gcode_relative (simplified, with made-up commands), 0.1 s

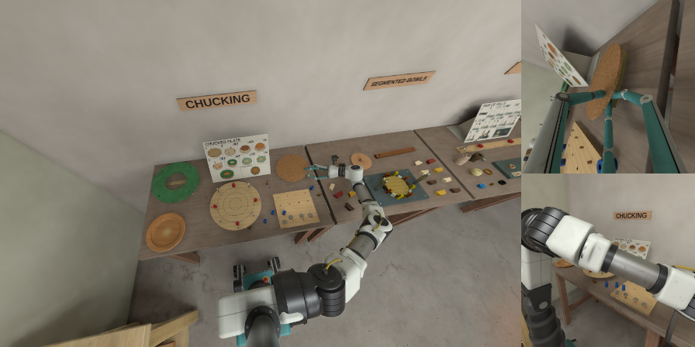R 656 -423 31, 46 79 -41, -21 -35 -91, 3, tips 0 -12 199, 5 3 199, -4 4 199. Base. Head -10 58. Camera 89 -24 1006, 52 -9 -85, -17 -98 -1

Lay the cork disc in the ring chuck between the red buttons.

G91 G1 X-0.3 Y0.4 Z12.3 A1.5 B-0.5 C0.1 S0.0
M100 (thumb) 0.0 1.6 -0.7
M100 (index) -1.9 -1.2 -1.0
M100 (middle) 1.1 -1.1 -1.1
